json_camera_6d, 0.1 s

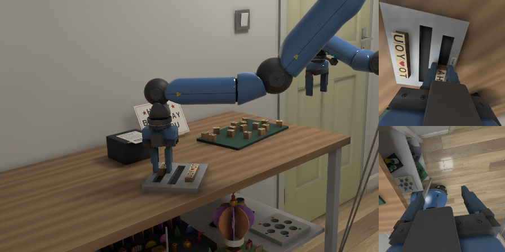R 533 -148 1943, 4 96 27, 75 -21 63, 94. L -78 121 1336, 4 96 27, -98 -1 20, 28. Base. Camera 505, -4 -96 -27
{"right": {"position": [0.533, -0.148, 1.943], "rotation": [-0.663, -0.175, 0.728, 0.747, -0.211, 0.630], "gripper": 0.094}, "left": {"position": [-0.078, 0.121, 1.336], "rotation": [-0.196, 0.270, -0.943, -0.980, -0.012, 0.200], "gripper": 0.028}, "base": [0.000, 0.000, 0.000]}

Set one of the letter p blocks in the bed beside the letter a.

{"right": {"position": [0.533, -0.148, 1.943], "rotation": [-0.663, -0.175, 0.728, 0.747, -0.211, 0.630], "gripper": 0.094}, "left": {"position": [-0.078, 0.111, 1.334], "rotation": [-0.195, 0.272, -0.942, -0.980, -0.013, 0.199], "gripper": 0.028}, "base": [0.000, 0.000, 0.000]}
